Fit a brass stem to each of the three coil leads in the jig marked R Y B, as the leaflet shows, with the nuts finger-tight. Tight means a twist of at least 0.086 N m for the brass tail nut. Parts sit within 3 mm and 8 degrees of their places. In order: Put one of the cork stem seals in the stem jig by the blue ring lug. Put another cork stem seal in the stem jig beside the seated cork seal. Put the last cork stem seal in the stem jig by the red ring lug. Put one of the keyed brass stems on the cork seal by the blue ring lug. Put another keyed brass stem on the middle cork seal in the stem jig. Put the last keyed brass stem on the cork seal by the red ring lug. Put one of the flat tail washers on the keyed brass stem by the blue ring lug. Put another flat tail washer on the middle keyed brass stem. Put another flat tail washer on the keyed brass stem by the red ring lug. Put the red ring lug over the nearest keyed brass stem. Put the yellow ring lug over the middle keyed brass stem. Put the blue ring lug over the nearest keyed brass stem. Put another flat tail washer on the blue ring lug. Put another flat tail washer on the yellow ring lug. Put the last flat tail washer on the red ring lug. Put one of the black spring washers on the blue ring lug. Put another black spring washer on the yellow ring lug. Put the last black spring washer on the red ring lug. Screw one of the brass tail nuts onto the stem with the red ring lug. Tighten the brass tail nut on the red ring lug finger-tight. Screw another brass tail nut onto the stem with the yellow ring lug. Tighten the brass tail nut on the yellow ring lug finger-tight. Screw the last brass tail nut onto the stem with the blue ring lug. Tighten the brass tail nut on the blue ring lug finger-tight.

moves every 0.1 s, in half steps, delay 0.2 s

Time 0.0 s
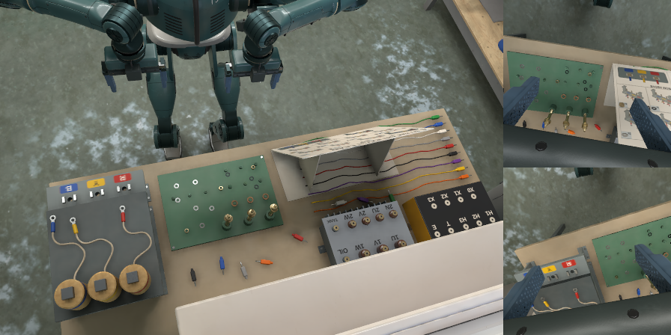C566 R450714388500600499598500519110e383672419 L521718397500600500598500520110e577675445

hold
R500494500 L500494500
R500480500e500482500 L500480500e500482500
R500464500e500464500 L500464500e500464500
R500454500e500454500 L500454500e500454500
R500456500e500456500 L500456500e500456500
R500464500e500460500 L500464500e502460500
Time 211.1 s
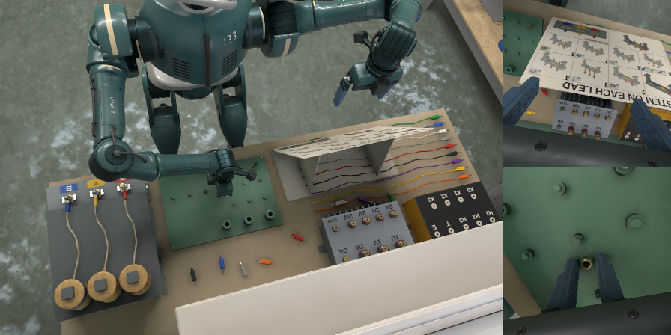C566 R506803354500600500518500402022e441716339 L588707386500600500596500527110e614684449

hold
R500490500
R498472500500498500495
R486454497500490500500
R467442493502478500500
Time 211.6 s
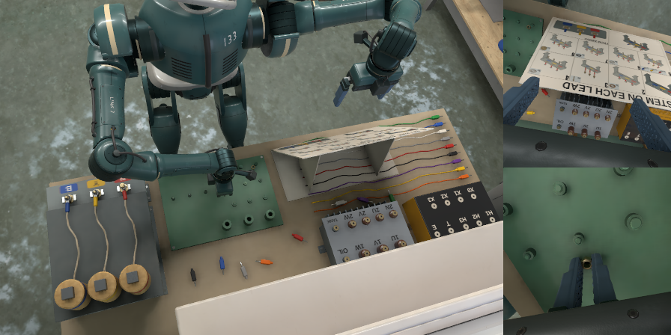C566 R506801354500600500519500402013e441716339 L588707386500600500596500527110e614684449

R453440489502470500500
R446448487502466500500
R445458490502464502500
R443464490502464502500
R445468490502464502500
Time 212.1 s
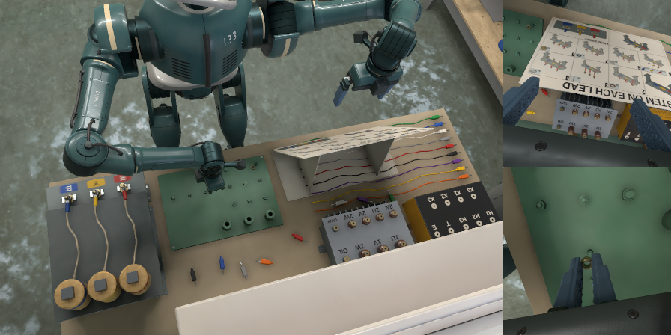C566 R496787352500600501541501409012e429706338 L588707386500600500596500527110e614684449

R444472488502464500500e445472512
R444474488502464500500e443474514
R445474490502464500500
R445476490502464502500
R445478490502464502500
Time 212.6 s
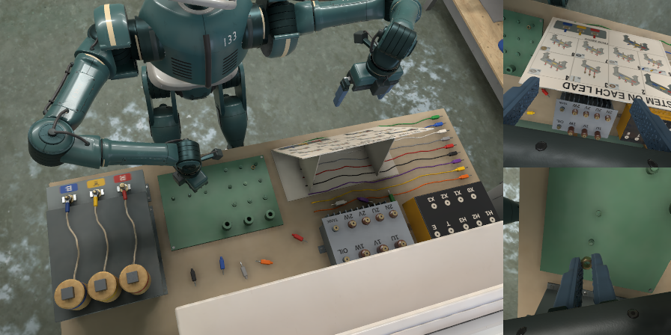C566 R481779349499600502569502428012e413699340 L588707386500600500596500527110e614684449

R444478488502464500500
R444480488502464500500
R444480488502464500500
R445482490502464500500
R445484490502464500500
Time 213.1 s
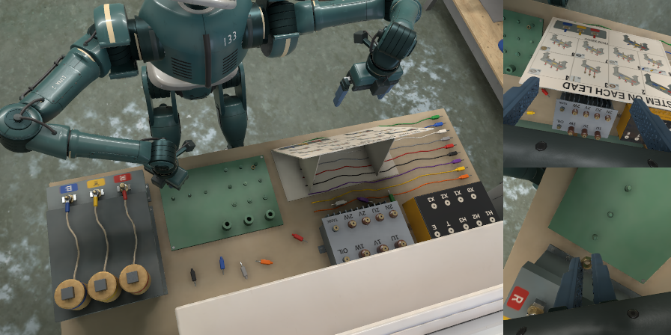C566 R466773346498600504589503454012e397697346 L588707386500600500596500527110e614684449

R444484488502464500500
R444484488502464500500e455496535
R445486490502464500500
R445486490502462500500
R445486490502462500500
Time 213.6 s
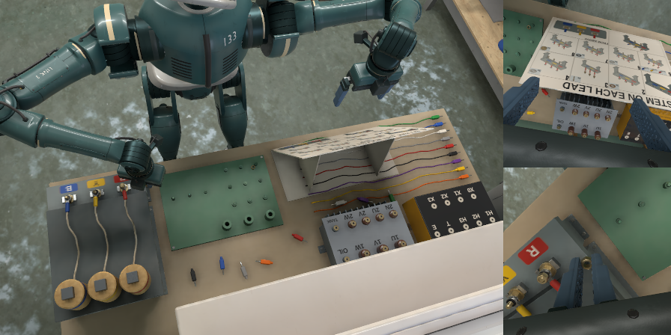C566 R451769343498600505599503486012e383697355 L588707386500600500596500527110e614684449

R446488487502464500500
R444490488502464500500
R444490488504464500500
R445492490504464498500
R445494490502464498500
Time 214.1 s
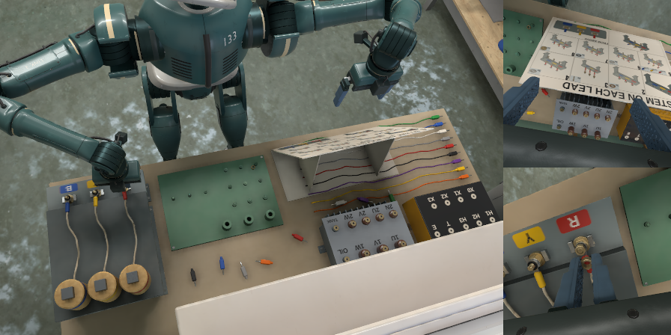C566 R436766341497600506598502520012e371699366 L588707386500600500596500527110e614684449

R444496488502464500500
R446502487502464500500
R449508489502466500500
R461516492502474500500
R479522496502486500500
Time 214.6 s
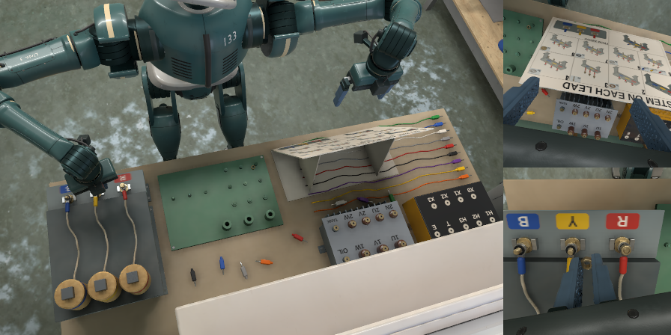C566 R420765337496600507585500553012e363703377 L588707386500600500596500527110e614684449

R494520499
hold
hold
R500500500
hold
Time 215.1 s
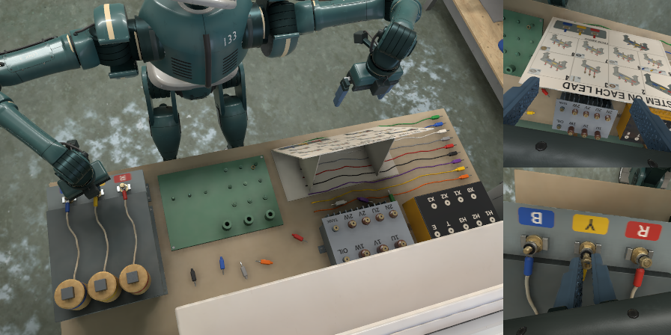C566 R418769337495600508581499558012e362705378 L588707386500600500596500527110e614684449

R500502500
R500506500500500498500
R500510500502500496500
R500508500
R500506502
R500506502
R500506502498524502500
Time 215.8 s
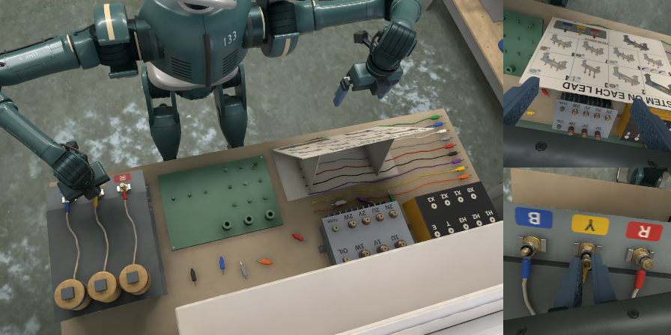C566 R418770337497600509581497558012e362705379 L588707386500600500596500527110e614684449

R500504500499568506500
R500504500497600508500e504494500
R500504500497610510500
R500504500497610510500
R500504500497612508500
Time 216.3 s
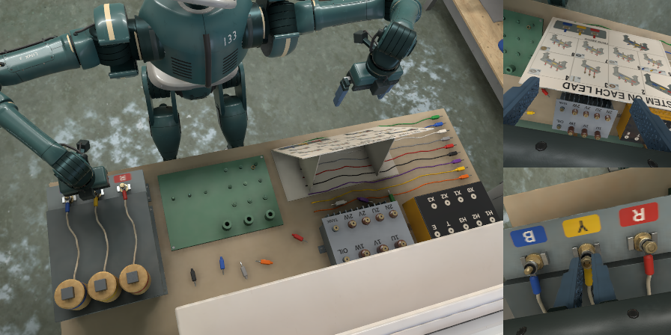C566 R418771337497600508598501520012e362705379 L588707386500600500596500527110e614684449

R500504500497612508500
R500504500497612508500
R500504500497612510500
R500504500497612510500e500498500
R500504500497610510500
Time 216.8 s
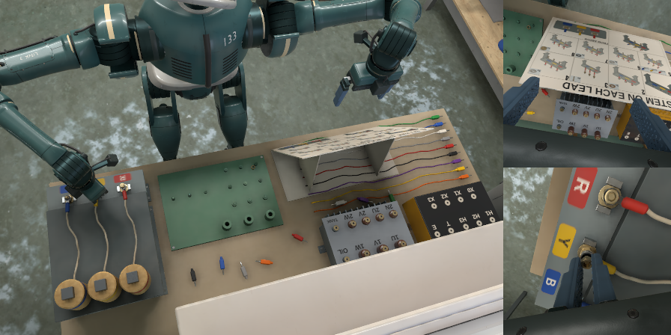C566 R417771337497600508569508428012e362705379 L588707386500600500596500527110e614684449

R500504500497610508500
R500504500497612510500
R500504500497612510500e502496500
R500504500497610510500
R500504500495610511500
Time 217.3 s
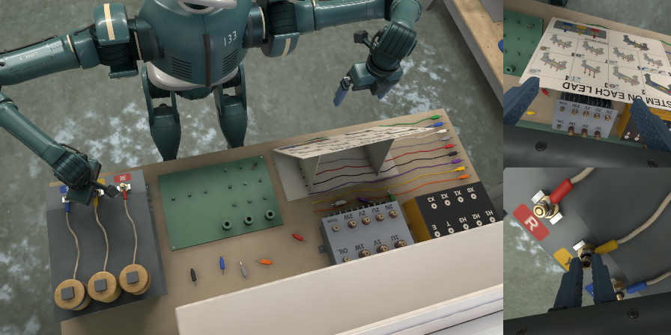C566 R417771337497600509474508404012e362705379 L588707386500600500596500527110e614684449

R500504500495612511500
R500504498497612510500
R500504498497612508500
R500504498497612510500e502492500
R500504498497612510500
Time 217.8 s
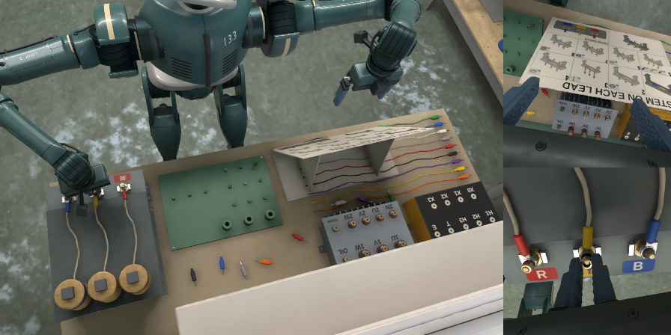C566 R418771337497600508405499470012e362705379 L588707386500600500596500527110e614684449

R500504498497612510500
R500504498495612511500
R500504500495614511500
R500504500497612510500
R500504498497612508500
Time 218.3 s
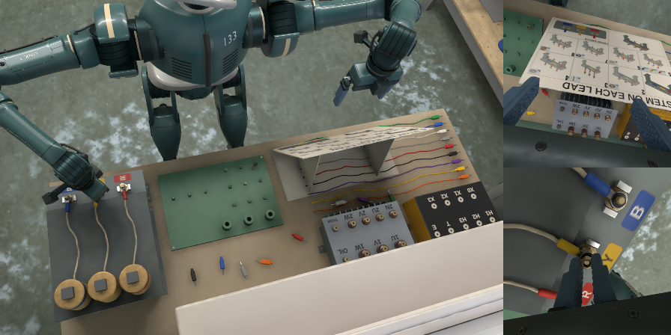C566 R418771337497600508425492565012e362704379 L588707386500600500596500527110e614684449

R500504498497612510500
R500504500497610510500e502492500
R500504500497588508510
R500504500498544504500
R500502500500512500500
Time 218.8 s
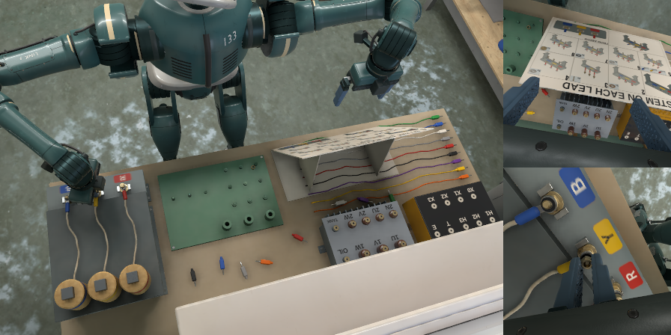C566 R418771337497600508516492598012e362704379 L588707386500600500596500527110e614684449

hold
R500500500502476498500
R500500500501434494500
R500500500503402492500
R498500500503392490500
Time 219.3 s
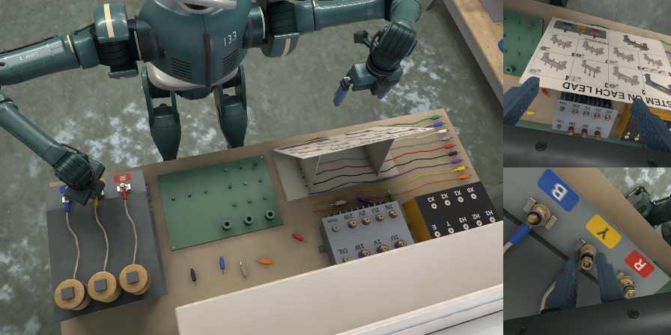C566 R418771337497600509529493595022e362704379 L588707386500600500596500527110e614684449

R500500500503392490500
R500500500503390492500
R500500500503390492500
R500500500503390490500e500496502
R500500500503390490500
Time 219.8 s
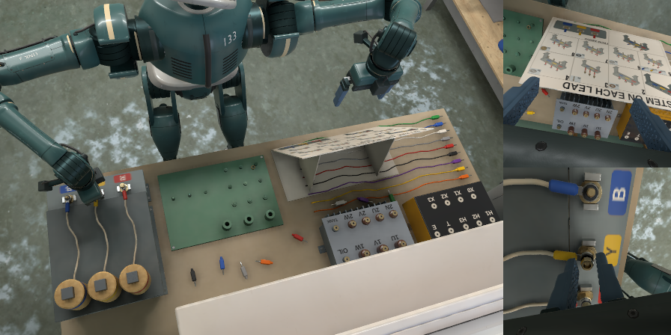C566 R418771337497600509439491579022e362705379 L588707386500600500596500527110e614684449

R500500500503390490500
R500500500503392492500
R500500498503390490500
R500500500503390490500
R500500500503392490500e502494502
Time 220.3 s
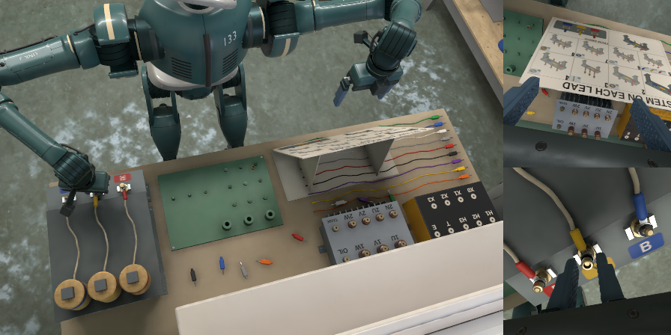C566 R418771337497600508400497491022e362705379 L588707386500600500596500527110e614684449

R500500500503392492500
R500500500503390490500
R500502502503390490500
R500500500503390490500
R500500500503392492500
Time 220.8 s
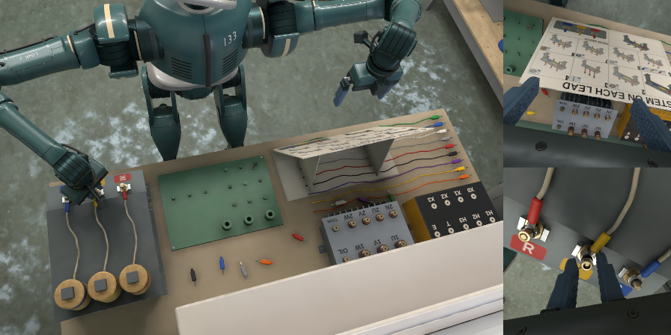C566 R418771337497600508454506411022e362705379 L588707386500600500596500527110e614684449

R500500500503392492500
R500500500503390490500e504494500
R500500500503390490500
R500498498503392492500
R500500500505392491500
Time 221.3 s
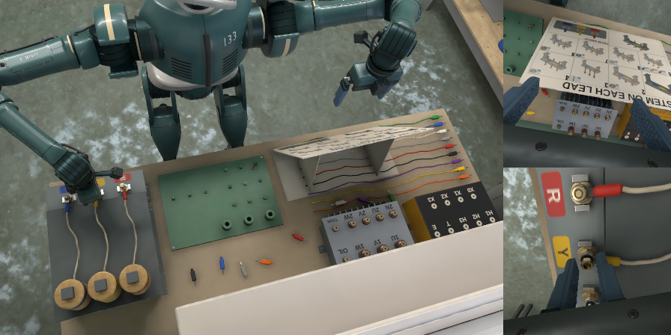C566 R418772337497600508560508420022e362704379 L588707386500600500596500527110e614684449

R500500500503390490500
R500500500503390490500
R500500500503414494500
R500500500502458498500
hold
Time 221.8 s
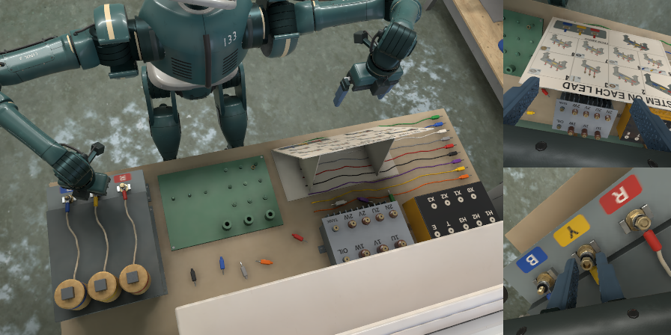C566 R418771337497600508600503498022e362705379 L588707386500600500596500527110e614684449

hold
R500500500500500500486
hold
hold
hold
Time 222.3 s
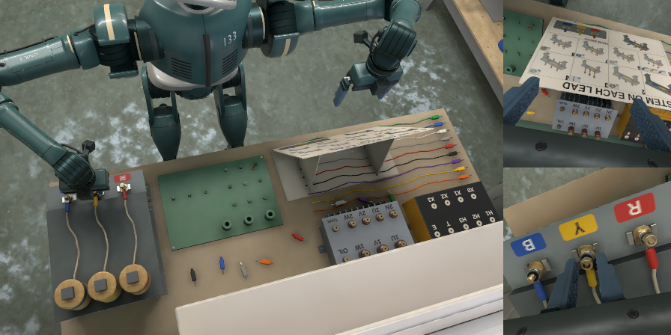C566 R418771337497600508599502517022e362705379 L588707386500600500596500527110e614684449

hold
hold
R500500500500502500495
hold
hold
R500500500498544504500
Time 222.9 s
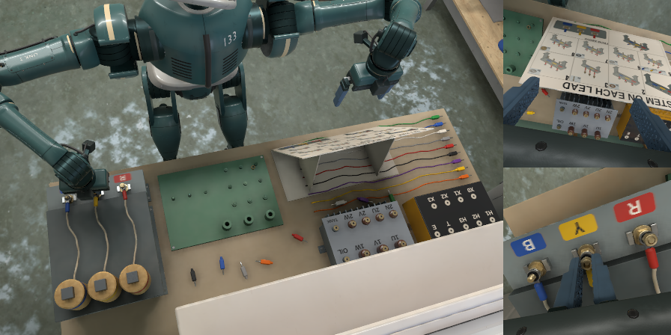C566 R418771337497600508599502516012e362705379 L588707386500600500596500527110e614684449

R500500500497588506500e502494502
R500500500497606508500
R500500500497610508500
R500502500497610510500
R500502500497610510500
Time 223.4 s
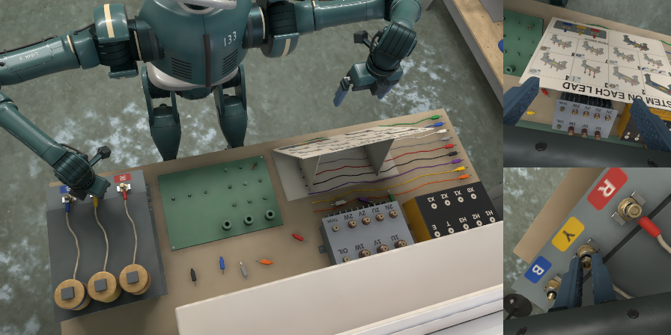C566 R417771337497600509590507457012e362704379 L588707386500600500596500527110e614684449

R500500500497608510500
R500500500497610508500
R500500500497610508500e500498502
R500500500497608510500
R502500500497610510500
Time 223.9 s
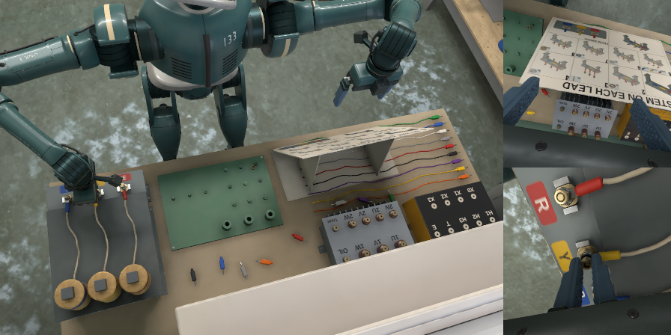C566 R417771337497600509510509401012e362705379 L588707386500600500596500527110e614684449

R502502500497610510500
R500502500497608510500
R500502500497610510500e500494502
R500502500497610508500
R500500500495610511500
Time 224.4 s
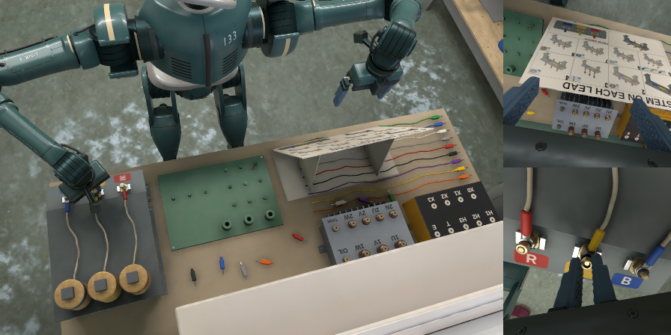C566 R417771337497600509422503438012e362705379 L588707386500600500596500527110e614684449

R500500500497608510500
R500500498497610510500
R500502498497610510500
R500502498497608510500
R500502500497610508500e502494502
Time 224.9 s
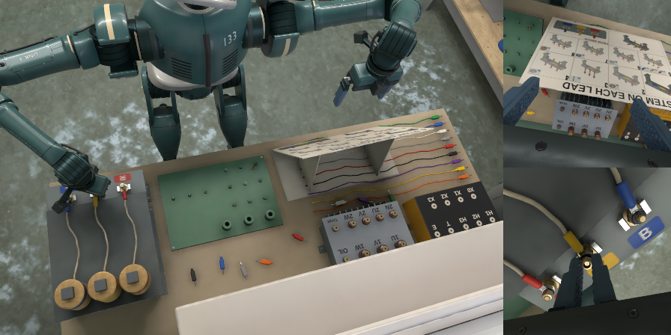C566 R418772337497600509406494533012e362705379 L588707386500600500596500527110e614684449

R500502500497610510500
R500500500497608510500
R500500500497608510500
R500500500497610510500
R500500500497602508510
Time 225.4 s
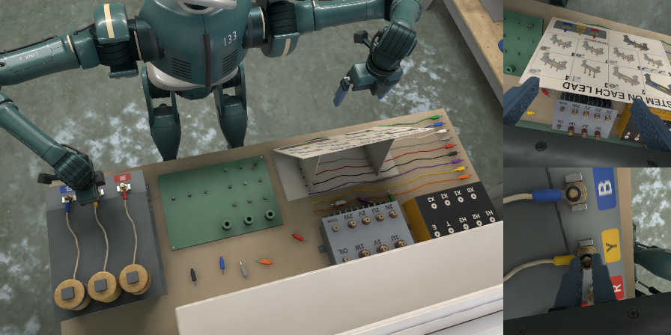C566 R418772337497600509478491597012e362704379 L588707386500600500596500527110e614684449

R500500500499564506500
R500500500500524502500
R500500500500504500500
R500500500500492498500
R500500500502454496500
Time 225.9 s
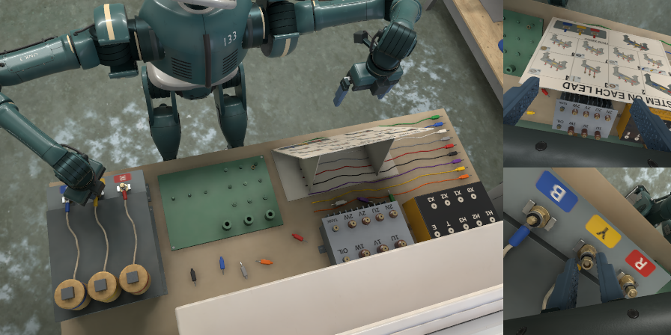C566 R418772337497600509537493593022e362705379 L588707386500600500596500527110e614684449

R500500500503414494500e502496498
R500500500503394492500
R500500500503392490500
R500502500503392490500
R500500500503392490500
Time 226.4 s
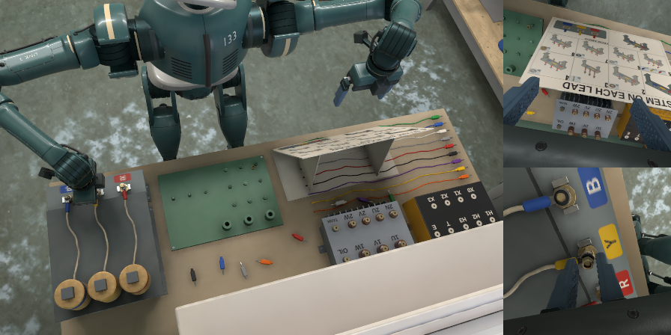C566 R418772337497600509476491597022e362705379 L588707386500600500596500527110e614684449

R500500500503390490500e500496502
R500500500503390490500
R500500500503390490500
R500500500503392492500
R500500500503392492500
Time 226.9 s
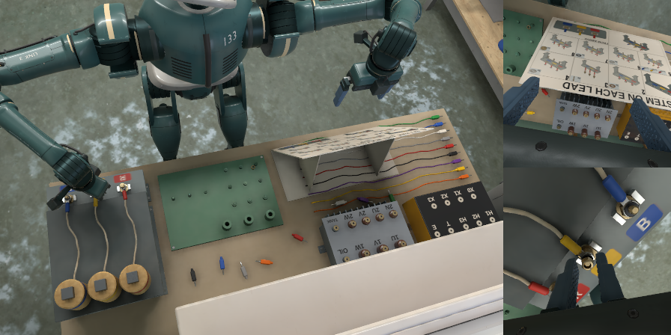C566 R418772337497600509405495531022e362705379 L588707386500600500596500527110e614684449

R500500500503392490500e500498502
R500500500503390490500
R500500500503390490500
R500500500503392490500
R500500500503392490500
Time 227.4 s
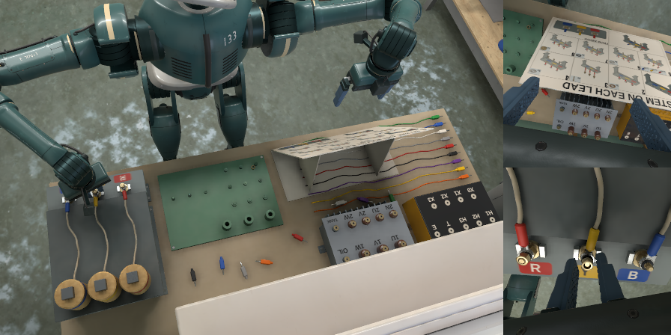C566 R418772337497600508423503436022e362705379 L588707386500600500596500527110e614684449

R500500500503390490500e502496500
R500500500503392492500
R500500498503390490500
R500500500503390490500
R500500500503392490500
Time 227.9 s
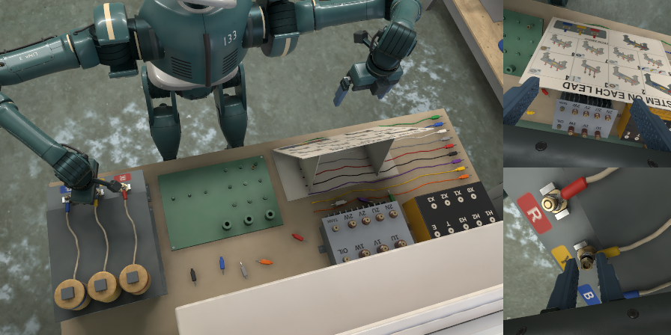C566 R418772337497600508512509401022e362705379 L588707386500600500596500527110e614684449

R500500502503392492500
R500500500503392492500e502494500
R500500500503390492500
R500500498503390490500
R500500500503398492500
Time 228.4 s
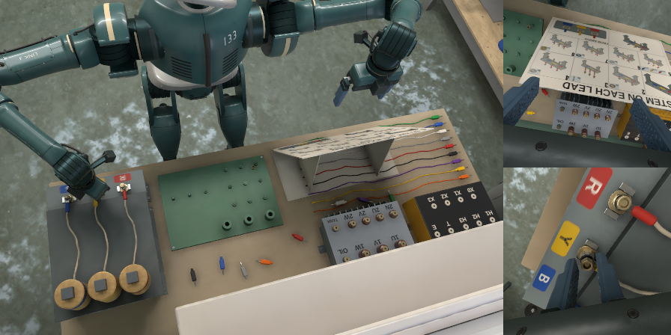C566 R418772337497600508590506458022e362705379 L588707386500600500596500527110e614684449

R500500500501436494500
R500500502502474498500
R500500500
R500500500500502500486
R500500500
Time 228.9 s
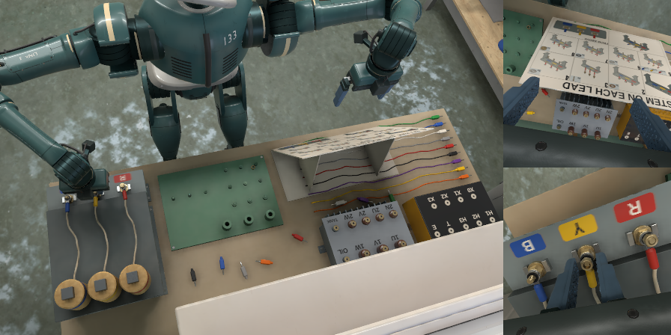C566 R417772337497600508599502516022e362705379 L588707386500600500596500527110e614684449

hold
hold
hold
hold
R500500500498544504495
R500500500497588508500
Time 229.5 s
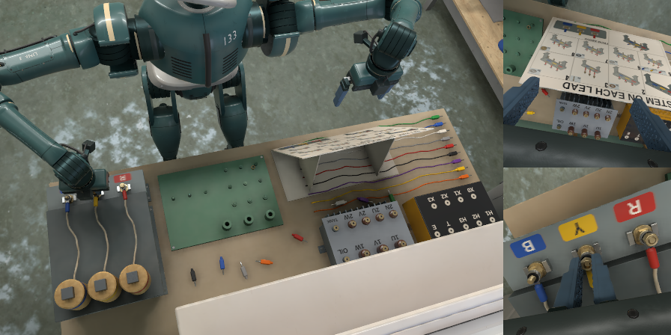C566 R417772337497600508599502515013e362705379 L588707386500600500596500527110e614684449

R500500500497606510500
R500500500497608508500e502494498 Le498500500
R500500500497610508500
R500500500497610510500
R500500500497610510500
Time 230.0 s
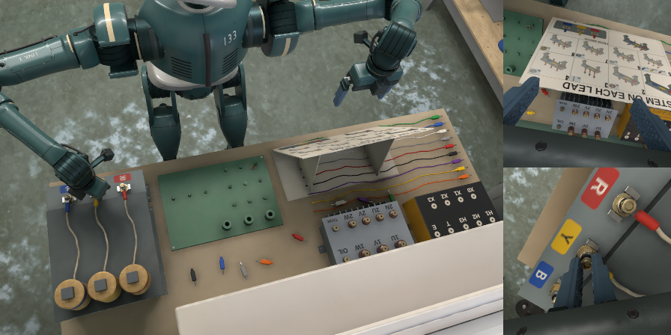C566 R417772337497600508585507447012e362705379 L588707386500600500596500527110e614684449

R500500500497608508500
R500500500497610508500
R500500500497610510500
R500500500497610510500e502494500
R500500500497610510500
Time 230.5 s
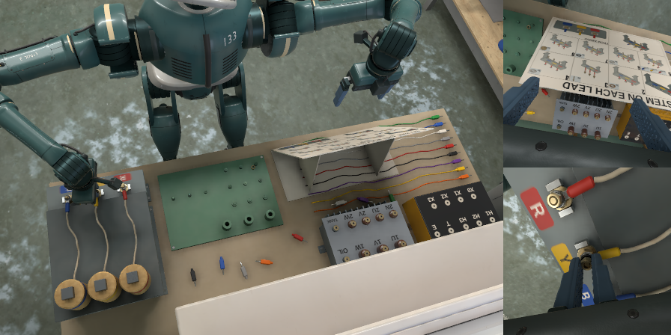C566 R417772337497600508500508400012e362705379 L588707386500600500596500527110e614684449

R500500500497610510500
R500500500497608510500
R500500500497610510500
R500500500497608508500
R500500500497608508500
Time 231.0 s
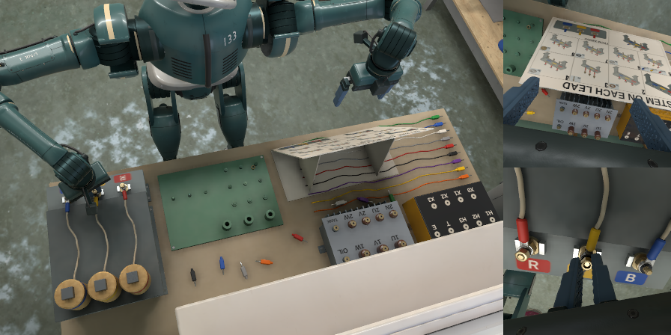C566 R417772337497600509415502447012e362705379 L588707386500600500596500527110e614684449

R500500500497610510500e502496500
R500500500497610510500
R500500500497608510500
R500500500497608510500
R500500500497610510500
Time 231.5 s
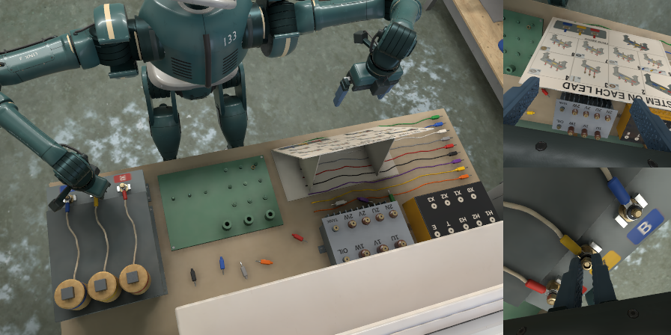C566 R417772337497600508410494543012e362705379 L588707386500600500596500527110e614684449

R500500500497610510500e502494500
R500500500497608510500
R500500500497610510500
R500500500497604508510
R500500500498566504500
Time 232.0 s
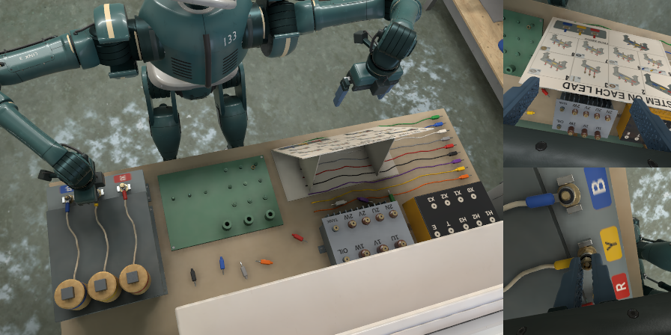C566 R417772337497600508488491599012e362705379 L588707386500600500596500527110e614684449

R500500500500524502500
hold
R500500500500492500500
R500500500502454496500
R500500500503414492500
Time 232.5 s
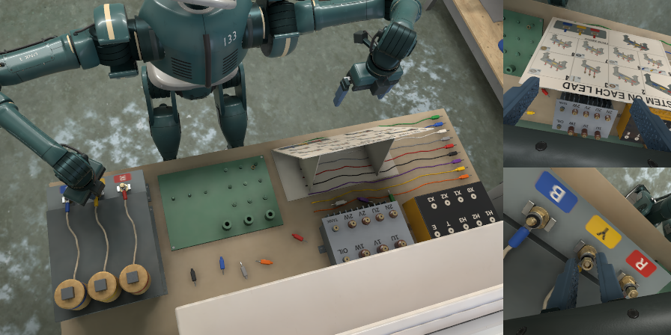C566 R417772337497600508537493593022e362705379 L588707386500600500596500527110e614684449

R500500500503394492500e502494500
R500500500503390490500
R502500500503392490500
R500500500503392492500
R500500500503392492500
